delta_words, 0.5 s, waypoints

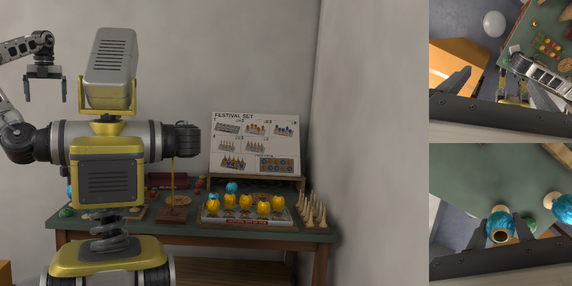R -529 490 1299, 0 100 0, 69 0 -73, 47. L -609 124 1286, 0 100 0, 97 0 25, 110. Base. Camera 547, 1 20 98, 100 -4 0

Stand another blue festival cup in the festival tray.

R right 51 up 104 away 5 tipaway 0 close 5 L right 1 up 1 near 1 ccw 1 B500500500
